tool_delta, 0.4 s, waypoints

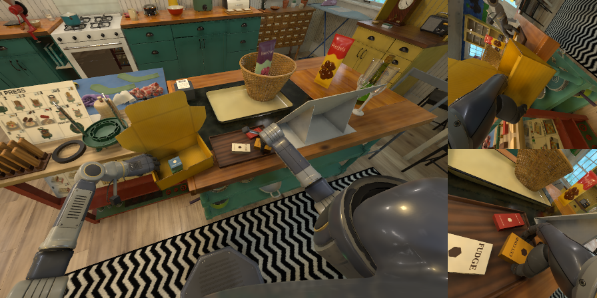R 201 615 520, 2 100 6, 34 -6 94, 53, tips 15 11 125, 24 79 126, 6 79 125, -10 41 63, -21 39 57. L -313 615 369, 0 90 44, -92 17 -36, 4, tips 11 -37 121, 21 -56 124, 5 -55 126, -13 -55 122, -29 -56 110. Base. Head -17 51. Camera 638, 0 78 62, 100 0 0

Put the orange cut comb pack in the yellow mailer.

R500501484500500499485t501518498i499490499m500490498r500500495l501501497 L499500500501500501496t501479491i499513494m500507497r501501500l501503499 B500500500
